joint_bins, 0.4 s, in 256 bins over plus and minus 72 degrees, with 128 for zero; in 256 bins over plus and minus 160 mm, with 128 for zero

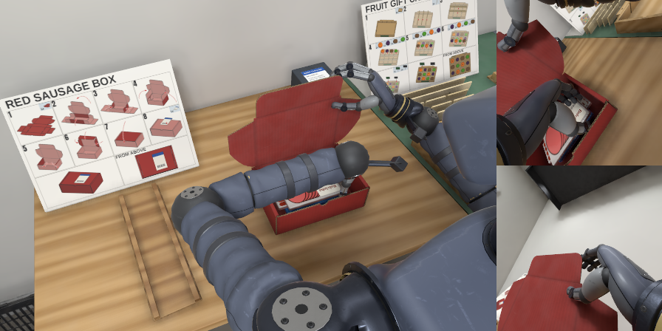R joints 20 21 -10 93 132 -39 -73, 596 -113 253, 45 88 -17, 31 3 95, 51, tips 17 14 124, 21 80 125, 4 80 125, -13 80 122, -27 82 109. L joints 68 13 -89 105 34 -76 69, 474 -87 65, 0 0 -100, -90 43 0, 49, tips 14 -15 125, 21 -79 126, 4 -79 125, -13 -80 122, -28 -82 109. Torso joints 701. Base. Camera -54 317 832, 65 -20 -74, -34 -94 -4

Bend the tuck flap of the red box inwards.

128 118 137 120 132 108 104 131 127 128 128 128 128 128 128 128 128 128 128 128 128 128 128 128 128 128 128 128 128 128 139 128 129 128 128 128 128 128 128 128 128 128 128 128 128 128 128 128 128 128
